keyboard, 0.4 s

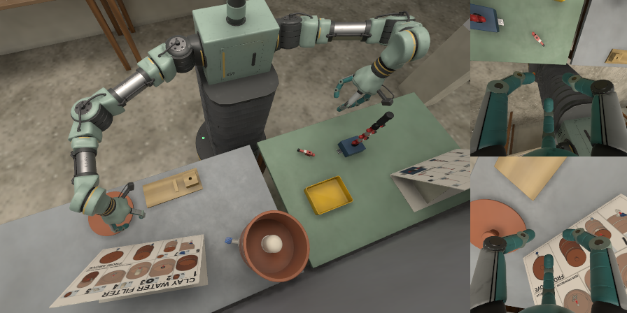R -366 853 107, 11 99 -7, 54 -12 -83, 52, tips 0 -34 146, 29 17 146, -29 17 146. L 402 634 478, -25 97 -4, -51 -16 -85, 52, tips 0 34 147, 29 -17 147, -29 -17 146. Base. Camera 1008, 2 92 39, 100 -3 0

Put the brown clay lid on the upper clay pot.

R> a88 f24 w19 i3 e25 j2
